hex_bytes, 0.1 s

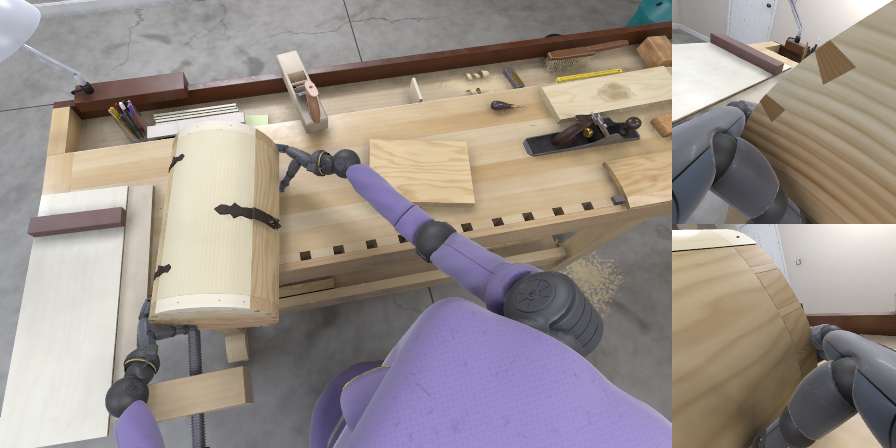R -149 888 555, -76 57 -33, -45 -10 89, 83, tips 17 -11 104, 26 96 105, 7 96 105. L -345 892 184, 56 57 60, 78 -13 -61, 83, tips 14 15 103, 26 -95 106, 7 -95 106. Camera 1901, 1 91 41, 100 -1 0

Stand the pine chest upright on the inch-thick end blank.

8107F180E8008008001208008008008007F48038008008008137FE812800800800000800800800800800800800800800
